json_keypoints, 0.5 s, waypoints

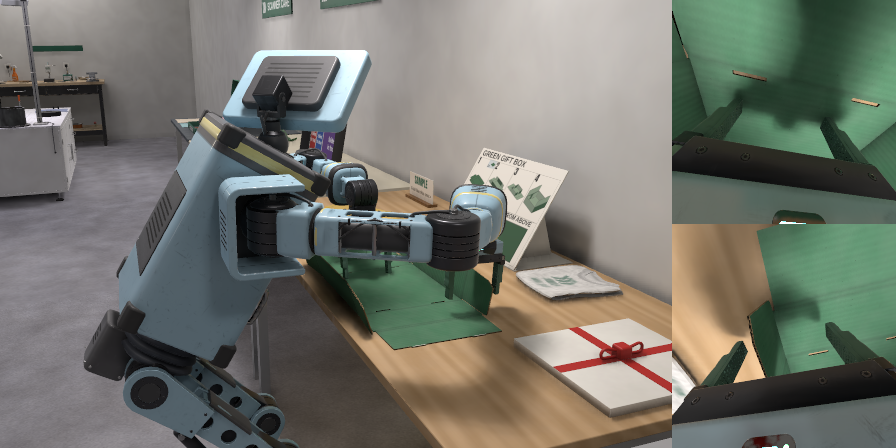R 547 -192 849, -4 1 -100, -100 -2 4, 110. L 400 95 816, 0 -21 -98, 100 0 0, 110. Base. Camera -182 -1409 1404, 30 91 -27, 95 -32 -1
{"right": {"points": [551.8, -192.4, 968.5, 612.1, -190.6, 846.1, 482.3, -192.6, 851.1]}, "left": {"points": [399.4, 120.7, 933.7, 464.4, 95.4, 816.5, 334.7, 94.9, 816.5]}, "base": [0.0, 0.0, 0.000]}

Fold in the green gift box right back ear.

{"right": {"points": [528.3, -198.8, 967.1, 588.4, -197.3, 844.5, 458.5, -199.2, 849.8]}, "left": {"points": [399.1, 121.0, 919.8, 463.9, 96.6, 802.2, 333.9, 95.1, 802.7]}}
